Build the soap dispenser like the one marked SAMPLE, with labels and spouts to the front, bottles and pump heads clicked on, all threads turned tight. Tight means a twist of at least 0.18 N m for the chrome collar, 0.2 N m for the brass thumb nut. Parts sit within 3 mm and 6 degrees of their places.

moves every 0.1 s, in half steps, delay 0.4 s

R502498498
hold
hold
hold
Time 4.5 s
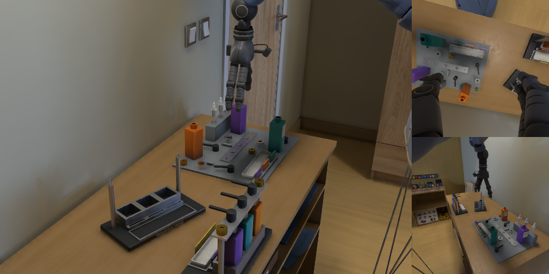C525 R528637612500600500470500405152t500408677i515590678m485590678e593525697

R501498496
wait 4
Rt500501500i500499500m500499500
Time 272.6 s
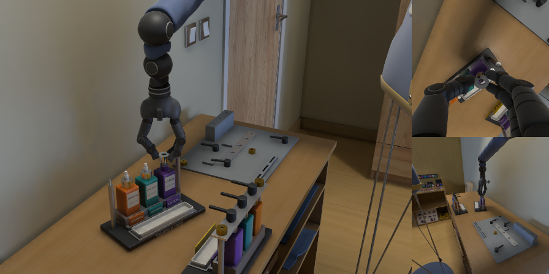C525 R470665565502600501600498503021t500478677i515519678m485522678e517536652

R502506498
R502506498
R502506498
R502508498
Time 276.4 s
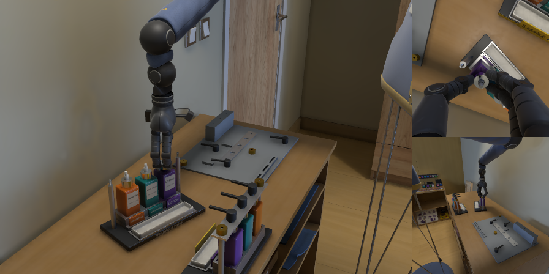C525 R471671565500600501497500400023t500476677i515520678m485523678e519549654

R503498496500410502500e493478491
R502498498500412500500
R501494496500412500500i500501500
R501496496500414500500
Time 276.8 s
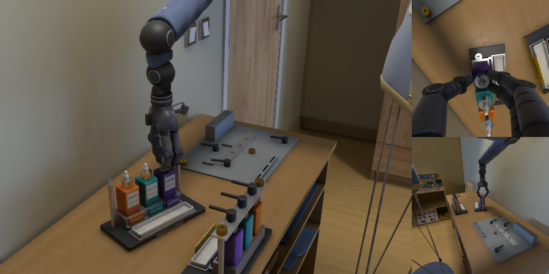C525 R471671566500600500560500420029t500473677i515524678m485526678e518543653

R503498496500440500500
R502498498500478500500i500501500
hold
R502496498
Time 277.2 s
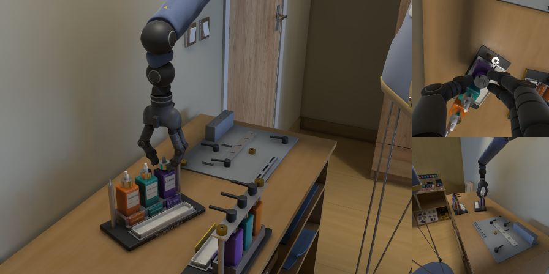C525 R470671565499600500597501476029t500473676i515523678m485526678e517538651

Rt500502500i500498500m500497499
Rt500504500i500496500m500494499
R502498498500506500500m500495500
R502498498500514500500t500504500i500496500m500501500e501520504
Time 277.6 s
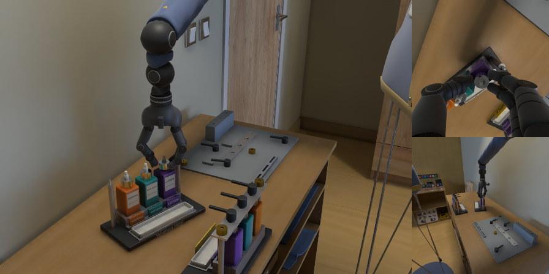C525 R470671565500600499600500503029t500473676i515525678m485526678e516536651

R502498498502524502500t500501500i500499500m500499500
R502498500502550500500t500504498i500497499m500495498
R502498500500580500500t500507497i500495498m500492497
R504498499500596500500t500506498i500496499m500494498e508528513
R504496499500596500500t500506498i500495498m500493498
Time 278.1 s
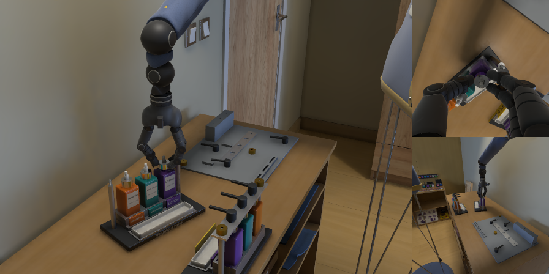C525 R470671565500600499600500497024t500476676i515522678m485524678e517538651

R504496499500596500500t500507497i500494498m500493498
R504498499500594500500e504526503
R504496499500594500500t500508497m500492498
R503496496500594500500t500508498
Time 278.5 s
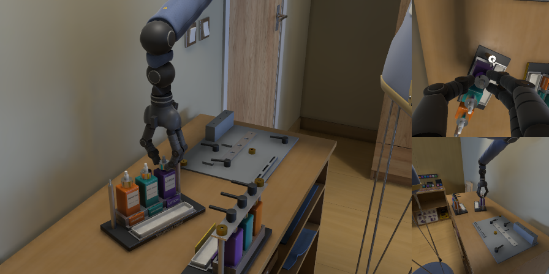C525 R471671565499600500584501446022t500478676i515521678m485523678e518543653

R503496496500592500500
R502496498502562500500e502516500
R502496498502524500500
hold
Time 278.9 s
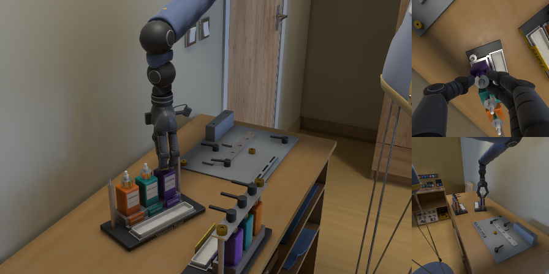C525 R471671566500600500527500404021t500478676i515521677m485522678e519548655

hold
R502496498500496500500t500505498i500497499m500496499e500490502
R502496498500488500500t500501500i500499500m500499500e495474495
R500496498500464500500t500499500i500501500m500501500e493462493
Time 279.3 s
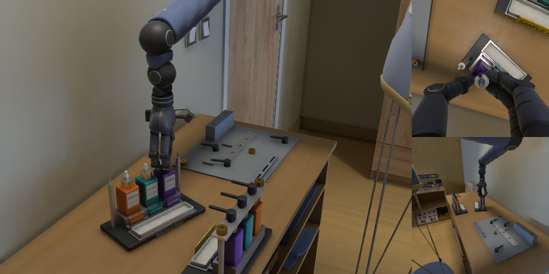C525 R471671565500600501482501402021t500478676i515521677m485522678e519552655

R500498498500440500500t500497500i500502500m500503500
R500498498500426500500t500498500m500502500
R500496500500416500500e498478498
R500496500500412500500
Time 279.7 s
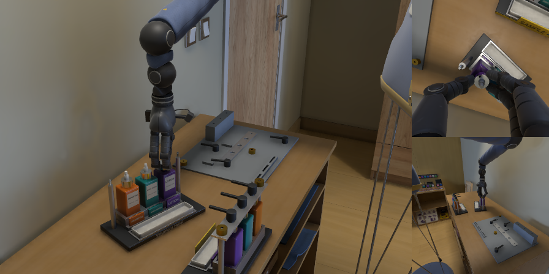C525 R471671565500600501486501401022t500477676i515521678m485522678e519549654

R502498498500414500500
R501498496500416500500
R500496498500412502500
R501496496500410502500
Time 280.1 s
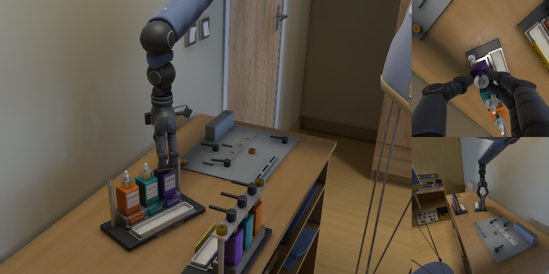C525 R471671565499600500538500408027t500475676i515524678m485525678e518543653

R503496496500410500500
R503496496500424500500
R502498498500458500500
R502496498
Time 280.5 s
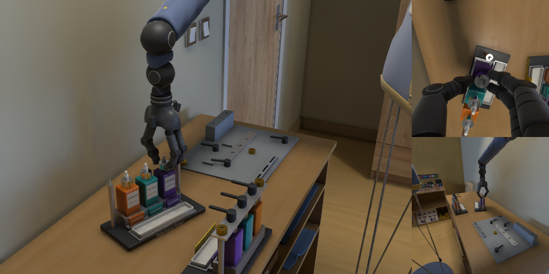C525 R470671565499600500588501452027t500475676i515524678m485525678e517538651

R502496498t500499500i500501500
hold
Rt500505500i500496500m500495500
R502498498500504500500t500505500
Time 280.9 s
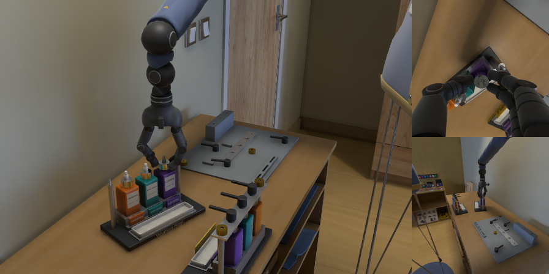C525 R470671565499600500600501503027t500475676i515524678m485525678e516535650

R502498498500510500500m500495500
R502496498500518500500t500501499i500499500m500498499
R502498498500536500500t500505498i500497499m500495498
R502498500500566500500t500509497i500495498m500493497e501522506
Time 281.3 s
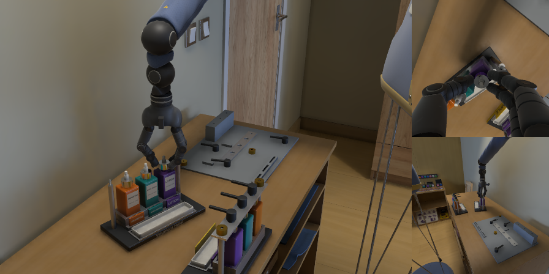C525 R470671565499600500600501502025t500476677i515523678m485523678e516535650

R502498500500588500500t500510497i500493498m500491497
R504496499502596500500
R504496499502598500500e505528507
R504498499500598500500
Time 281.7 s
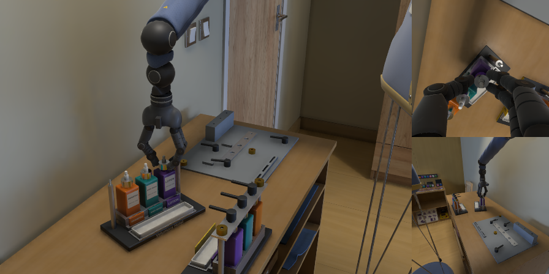C525 R470671565499600499598500480022t500477676i515522678m485522678e516537651

R504498499500598500500
R504498499500596500500e505524507
R504498499500594500500
R503496496500574500500
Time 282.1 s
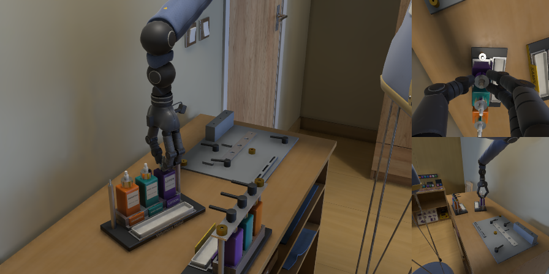C525 R471671565499600500559501419021t500478676i515521678m485522678e517542653

R502498498500538500500
hold
R502496498
hold
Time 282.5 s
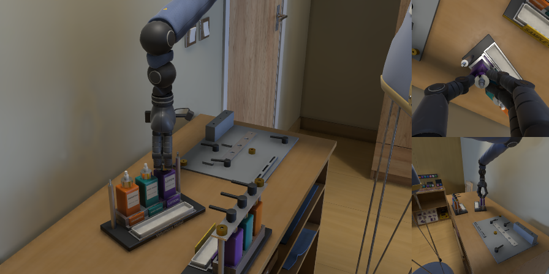C525 R471671566500600500492500400021t500478676i515521678m485522678e519548654

Rt500505499i500496499m500495499
R502496498500496500500t500501500i500499500m500499500
R502496498500476500500t500499500i500501500m500501500
R500498498502442500500t500498500i500503500m500503500
R500498498502418502500t500497500e493478491
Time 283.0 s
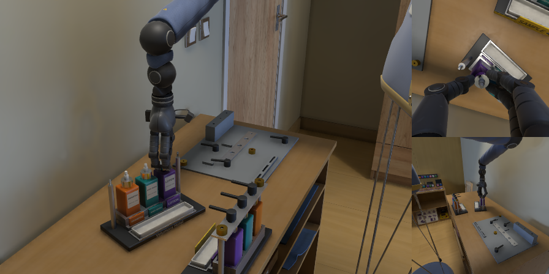C525 R471671566500600500482500402021t500478676i515521678m485522678e519549655

R500496498500410502500
R500496498500408500500
R500496498500408500500e495478493
R499496496500410500500i500501500
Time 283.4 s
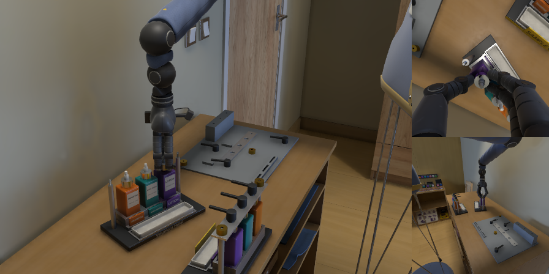C525 R471671566500600501512501401026t500476677i515524678m485524679e519548654

R503496496500410500500
R503496496500408500500e494474489
R502498498500408500500
R501496496500428500500
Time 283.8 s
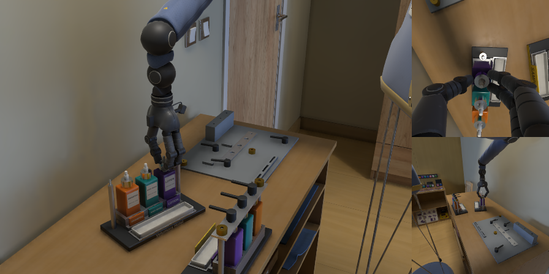C525 R471671565499600500573501432028t500474677i515524678m485525679e517542653

R503498496500464500500
hold
hold
R502498500500504500500t500504500i500496500m500496500
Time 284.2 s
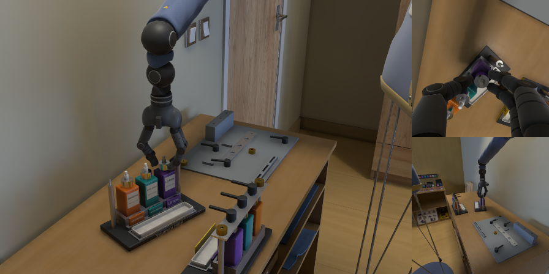C525 R470671565499600500600501494029t500474677i515525678m485525679e516536650

R502498498500508500500t500506500i500495500m500494500
R502496498500516500500i500495500m500494500
R502496498500528500500t500501500i500498500m500499500
R502498498500558500500t500505498i500497499m500495498e501518504
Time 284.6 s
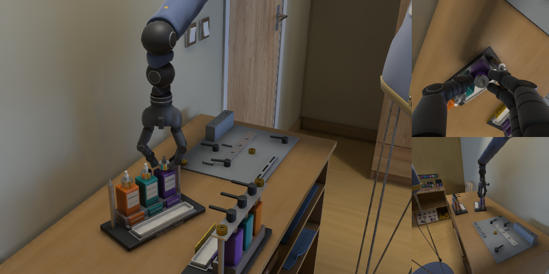C525 R470671565499600499600501503029t500474677i515525678m485525679e516535650

R504498499502584500500t500508497i500494498m500492497
R504498499502594500500t500511496i500492497m500490497
R502498498500596500500m500491497e506532511
R504496499500598500500t500511496i500492497m500491497
